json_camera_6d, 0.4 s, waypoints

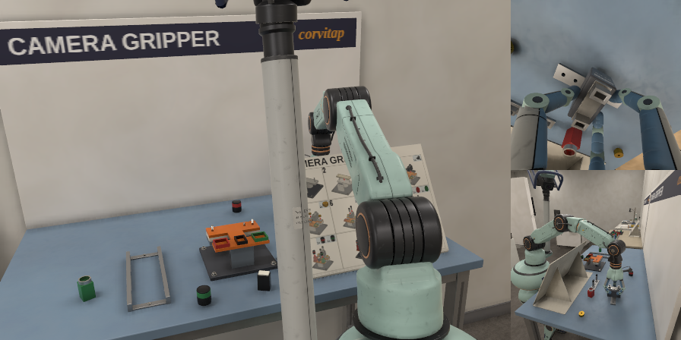R 220 88 1452, 4 95 30, 92 -15 35, 42, tips 0 -34 146, 21 16 144, -21 16 144. Base. Camera 574, -4 -95 -30
{"arm": {"position": [0.220, 0.088, 1.452], "rotation": [-0.383, -0.263, 0.886, 0.923, -0.151, 0.354], "gripper": 0.042, "thumb": [0.000, -0.034, 0.146], "index": [0.021, 0.016, 0.144], "middle": [-0.021, 0.016, 0.144]}, "base": [0.000, 0.000, 0.000]}

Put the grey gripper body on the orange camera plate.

{"arm": {"position": [0.219, 0.081, 1.449], "rotation": [-0.383, -0.258, 0.887, 0.923, -0.159, 0.352], "gripper": 0.026, "thumb": [0.000, -0.017, 0.141], "index": [0.012, 0.005, 0.140], "middle": [-0.012, 0.005, 0.140]}, "base": [0.000, 0.000, 0.000]}
